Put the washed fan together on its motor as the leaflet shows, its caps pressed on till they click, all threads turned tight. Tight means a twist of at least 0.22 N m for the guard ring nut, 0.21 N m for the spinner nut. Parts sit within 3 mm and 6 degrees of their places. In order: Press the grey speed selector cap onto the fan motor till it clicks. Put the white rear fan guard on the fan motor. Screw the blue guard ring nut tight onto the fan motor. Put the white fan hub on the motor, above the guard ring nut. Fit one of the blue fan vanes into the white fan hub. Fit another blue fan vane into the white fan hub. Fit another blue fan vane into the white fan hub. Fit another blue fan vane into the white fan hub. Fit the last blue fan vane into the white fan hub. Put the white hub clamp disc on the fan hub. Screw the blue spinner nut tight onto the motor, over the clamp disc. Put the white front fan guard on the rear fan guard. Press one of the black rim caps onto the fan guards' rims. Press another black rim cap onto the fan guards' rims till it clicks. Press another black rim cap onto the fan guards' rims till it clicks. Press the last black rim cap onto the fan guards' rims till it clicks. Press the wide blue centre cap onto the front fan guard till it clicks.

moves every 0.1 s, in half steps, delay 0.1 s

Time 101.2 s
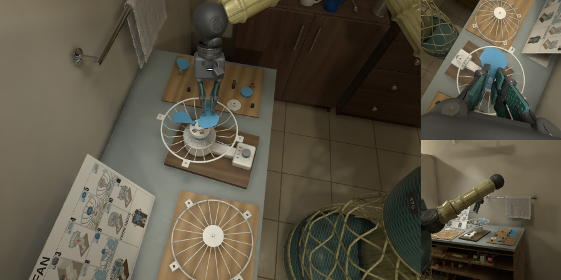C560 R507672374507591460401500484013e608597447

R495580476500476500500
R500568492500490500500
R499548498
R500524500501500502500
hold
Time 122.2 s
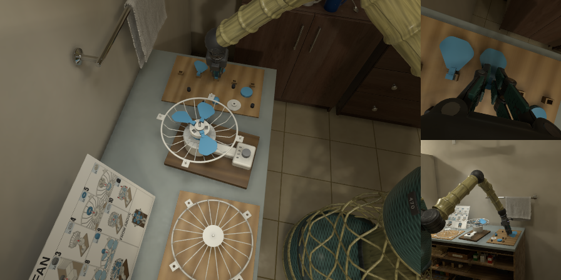C560 R520727467507595532598499481013e585583407

R502468499
R500450500
R499436496500498500500
R493424477500484500500e536446489
R489416455500466500500e545436484
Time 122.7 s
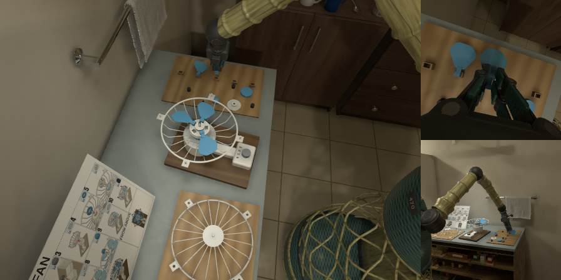C560 R520713466505595532599499486013e591573405

R483422428502448499500e547434475
R477436411504436501500e547438475
R473446402504430501500e547444482
R472450400502426501500
R472450400501426502500
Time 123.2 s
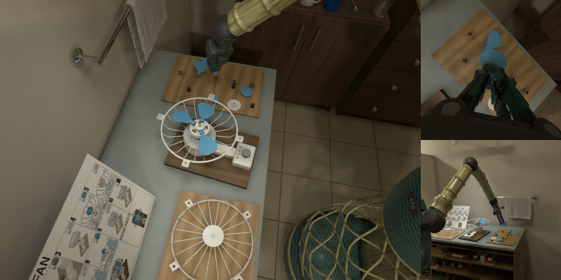C560 R513696442485594532589499545013e604557399

R472450400501426502500
R472450400501426502500e557478545
R472450400501426502500e557490564
R474450399499426502500
R474450399499426502500
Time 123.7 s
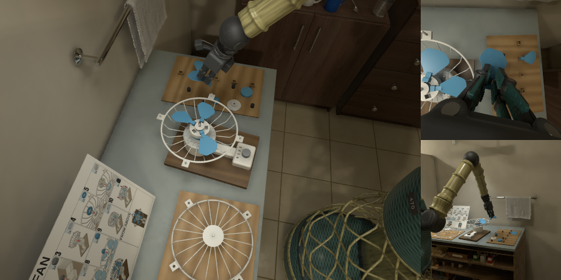C560 R506682414466593516540499592013e618551410

R472450400499426502500
R472452400499426502500e522548596
R472456400497424503500e510564595
R472464400497424503500e492572584
R475496403497428503500e468582568
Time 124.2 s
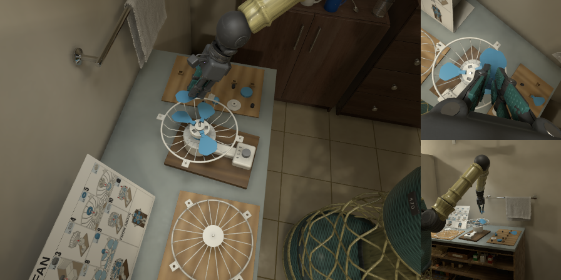C560 R499669387462592489470499595013e622563431

R476532413497436503500
R485570442496458501500
R492588473496480499500
R498578492498492501500
R500554500
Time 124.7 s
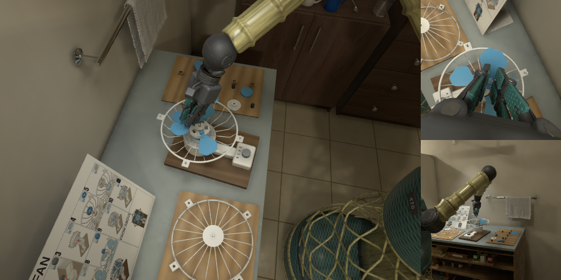C560 R495685373467591476440500580013e611579437

R502528499
hold
hold
hold
hold
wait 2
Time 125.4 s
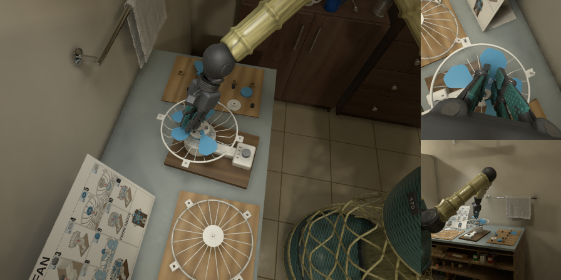C560 R495689373467591476440500580013e609580436

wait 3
R499502498e500508506
R500506500e497510505
R500510500
R501510498499500498500
R501510498
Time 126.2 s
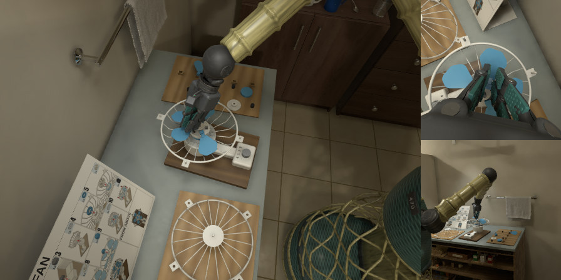C560 R495691373468591476440500580013e609581437

R502512499
R499512498
R497508497
R497508497
R499508498
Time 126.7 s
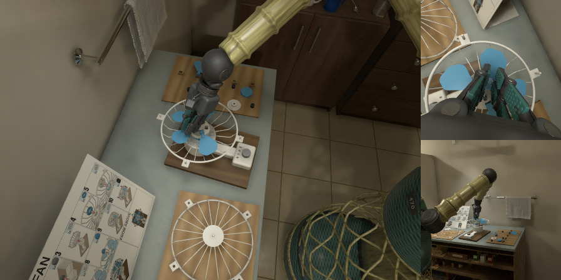C560 R495694373468592475440501580013e607582436

R502508499
R502510499
R499510498500498500500
R499510498
R502508499
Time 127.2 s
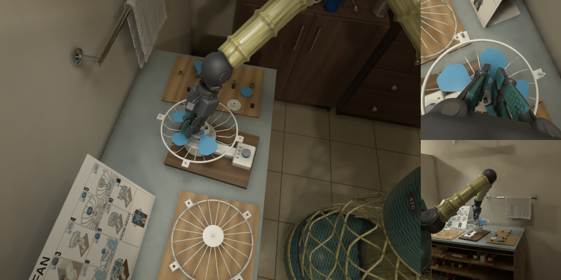C560 R495696373468592475439501579013e606584436

R502504499
hold
hold
R500504500500500500510
R500504500500500500507
hold
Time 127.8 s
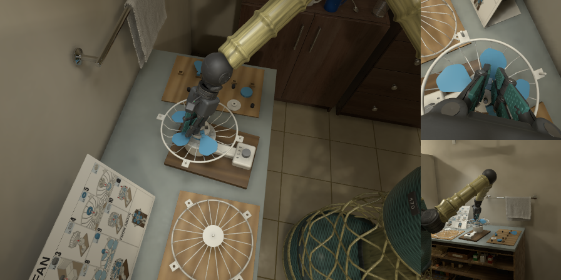C560 R495697373469592475439500579018e606584436

R499500498
R501494498
R501476498
R501454502
R501428510500506500500e531472505
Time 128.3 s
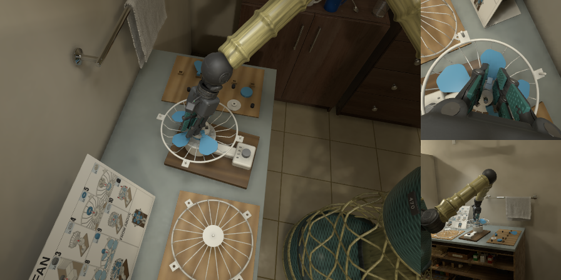C560 R495694373469592475439501579020e608582436

R501418525500518500500e540460501
R503440558500542500500e540442482
R503474587501564498500e532428459
R503504601501574498500e516430441
R504522605501576498500
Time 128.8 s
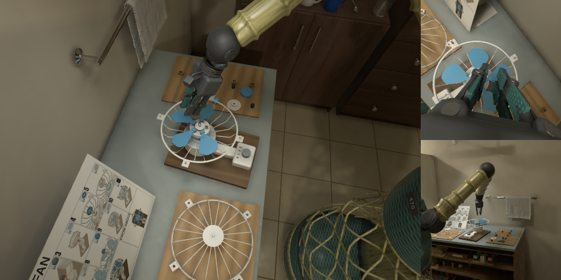C560 R496680388462592488471501596020e616567430

R506530609501576498500
R506530609501578498500
R506530609501578496500e460476416
R506530609501578496500e455492428
R508530608501578496500e449504436
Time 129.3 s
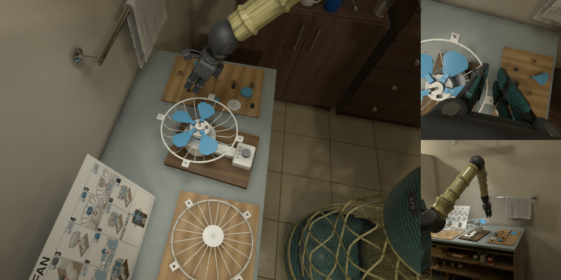C560 R497687417466593514542501591020e610558410

R508530608501578498500e447518447
R505530607501578498500e444530460
R507532607499578496500e442542474
R507532607499578498500e444550488
R506534605499576498500e446558500
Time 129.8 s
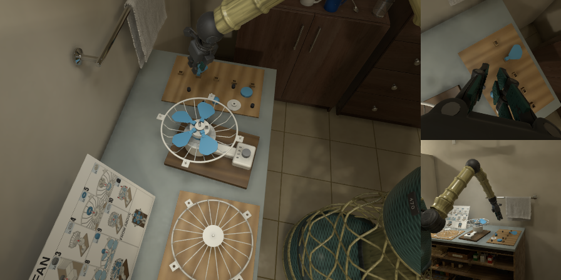C560 R499695447486594531592500540020e596567403

R507542600499572498500e445570512
R506556590499566498500e448578520
R505574565500548500500
R503580537500526500500
R502566514502512499500
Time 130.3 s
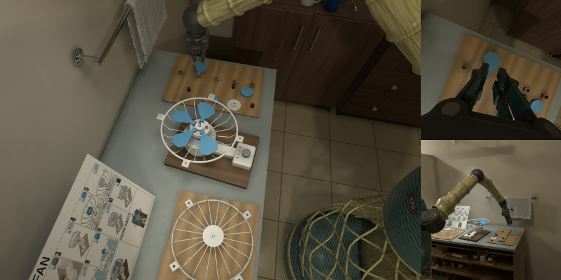C560 R500710470506595532599499484020e583586408

R500544500
R501520496
hold
hold
R500498500
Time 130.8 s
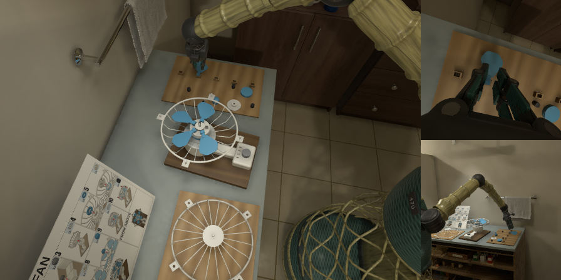C560 R501719471507594532598499481020e581590408

hold
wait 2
R500516500
R500532500
R500538500
R500532500
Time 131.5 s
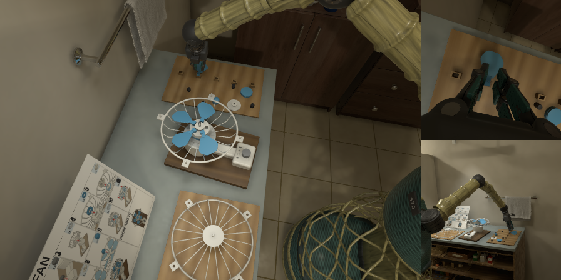C560 R500723471508594532598499481020e579594408

R501518498
hold
hold
R500498500498500501480
hold
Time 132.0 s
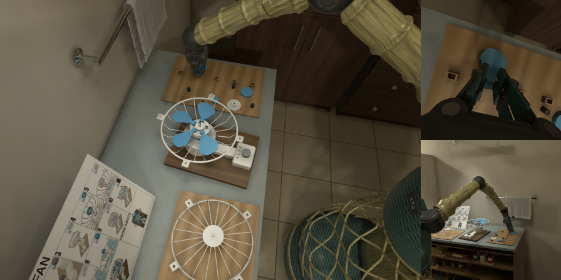C560 R500727471507594532598499481020e578596408

hold
hold
hold
hold
R500486500
R501470502e513480502
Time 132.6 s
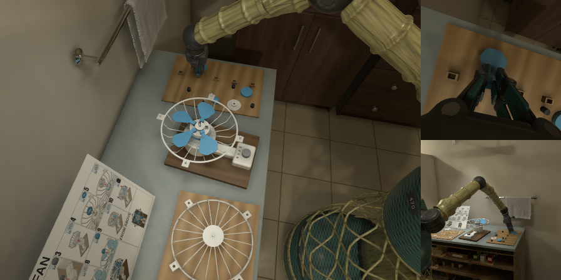C560 R500727471507595531598499481013e579595409

R500452500e517472501
R501442498500496500500e520464498
R502430485502478499500e532444497
R503424470502456499500
R504436459500438500500
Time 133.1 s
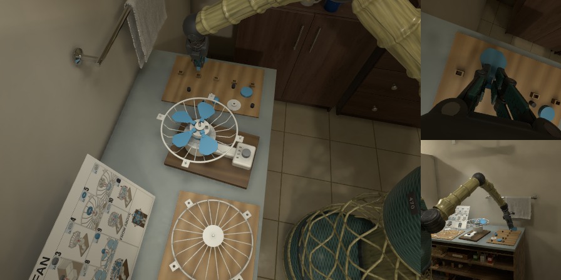C560 R500712469503594533600499493013e587582408

R505454453500430500500
R503468449501426502500
R503472449502424501500e565456541
R505472448502424499500
R505474448500424500500
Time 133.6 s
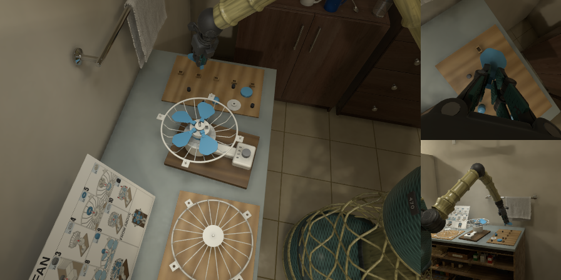C560 R502701456481594529582499557013e603568416

R503476449499424502500
R504476451499424502500
R506476450498424501500e577526602
R505476448498424501500e574544607
R505476448498424501500e567556603
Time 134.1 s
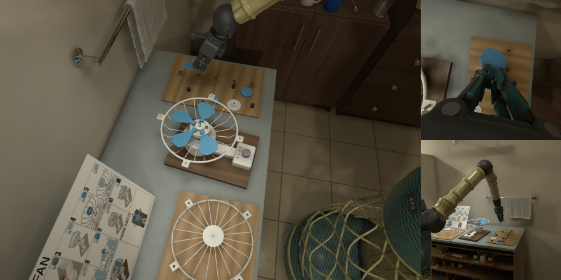C560 R503694442466594509523499597013e622571439

R506476450498424501500e557566593
R506476450499424502500e546572582
R506476450499424502500e531574570
R508476450498424501500e517570556
R508478450498424499500e504564541
